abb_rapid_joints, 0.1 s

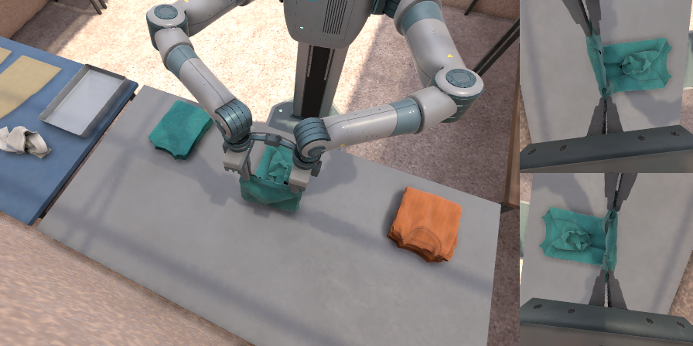R joints 102 20 -101 79 98 -79 -33, 719 -80 207, 11 5 -99, 99 1 11, 6. L joints 97 21 -95 81 93 -83 -29, 711 77 199, 11 -5 -99, -99 -2 -11, 4. Torso joints 695. Base. Camera 1010 111 979, -37 -18 -91, -32 95 -6
T_ROB_R: MoveAbsJ [101.6,20.4,-100.9,79.2,98.1,-79.5,-33.1], vmax, fine, tool0;
T_ROB_R: g_MoveTo 6.2;
T_ROB_L: MoveAbsJ [97.4,21.2,-94.6,80.9,93.1,-83.3,-29.4], vmax, fine, tool0;
T_ROB_L: g_MoveTo 4.2;
Set_torso [694.9];
Set_base [0.0,0.0,0.0];

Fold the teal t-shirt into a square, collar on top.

T_ROB_R: MoveAbsJ [101.6,22.4,-101.6,85.5,95.5,-77.3,-28.5], vmax, fine, tool0;
T_ROB_R: g_MoveTo 7.1;
T_ROB_L: MoveAbsJ [97.1,23.0,-95.2,86.8,90.6,-81.7,-25.2], vmax, fine, tool0;
T_ROB_L: g_MoveTo 0.0;
